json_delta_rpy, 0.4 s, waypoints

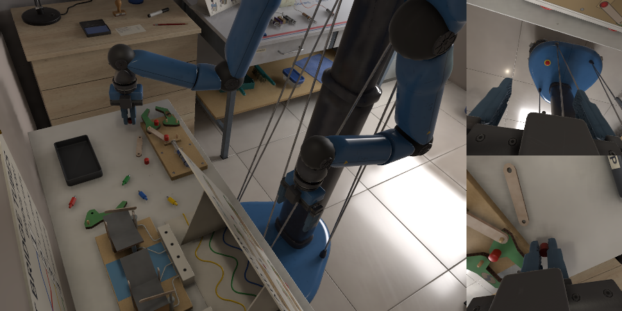R 440 -374 55, 0 0 -100, 89 -46 0, 14. L 223 189 70, 0 0 -100, 0 -100 0, 94. Base. Camera 750 521 838, -46 -54 -71, -82 57 10

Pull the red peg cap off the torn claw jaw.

{"right": {"position": {"x": 3.9, "y": -1.0, "z": -20.6}, "rotation": {"roll": -0.2, "pitch": -0.4, "yaw": 0.0}, "grip": 0.00}, "left": {"position": {"x": -0.5, "y": 0.1, "z": 0.3}}}
